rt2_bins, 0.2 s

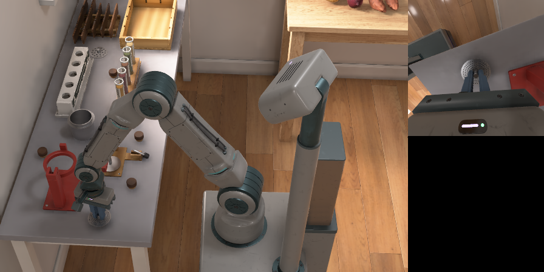R 489 -52 33, 0 -1 -100, 96 -27 0, 12. Base. Camera 109 1110 1598, 3 -69 -72, -100 -4 -1

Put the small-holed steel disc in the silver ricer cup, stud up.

0 130 118 160 130 126 113 253 128 128 128
